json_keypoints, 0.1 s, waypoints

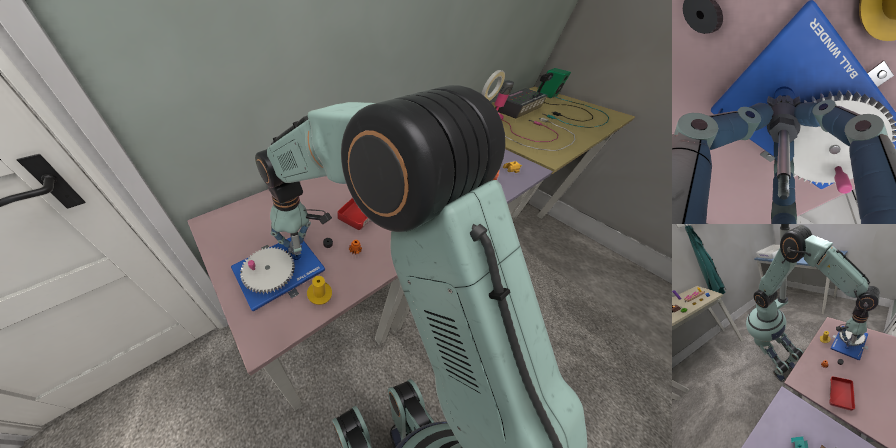R 505 114 74, 1 0 -100, -46 89 0, 21, tips 0 -19 146, 16 9 146, -16 9 146. Base. Head -23 47. Camera 58 179 616, 63 -26 -73, -39 -92 0
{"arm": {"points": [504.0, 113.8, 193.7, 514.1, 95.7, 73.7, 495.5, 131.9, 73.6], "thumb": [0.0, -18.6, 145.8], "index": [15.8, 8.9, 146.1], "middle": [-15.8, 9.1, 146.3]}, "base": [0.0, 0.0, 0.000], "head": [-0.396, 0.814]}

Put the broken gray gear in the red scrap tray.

{"arm": {"points": [504.3, 114.1, 231.7, 510.9, 102.3, 111.8, 498.9, 125.1, 111.7], "thumb": [0.0, -8.1, 141.1], "index": [0.5, 0.8, 138.0], "middle": [0.2, 0.6, 137.8]}, "base": [-0.4, -0.1, 0.000], "head": [-0.390, 0.808]}
